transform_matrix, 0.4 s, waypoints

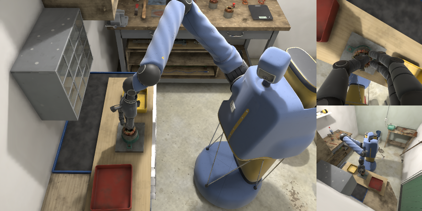R 758 25 142, 19 -2 -98, 19 -98 5, 0, tips 0 -10 175, 15 8 178, -15 12 178. Camera 735 712 1143, -12 -60 -79, -98 19 0
matrix: 0.962 0.193 0.191 0.758 0.200 -0.980 -0.016 0.025 0.184 0.054 -0.981 0.142; gripper: 0.000; thumb: 0.000 -0.010 0.175; index: 0.015 0.008 0.178; middle: -0.015 0.012 0.178

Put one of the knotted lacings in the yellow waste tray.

matrix: 0.962 0.194 0.192 0.758 0.200 -0.980 -0.014 0.026 0.186 0.052 -0.981 0.147; thumb: 0.000 -0.008 0.174; index: 0.015 0.006 0.177; middle: -0.015 0.007 0.176
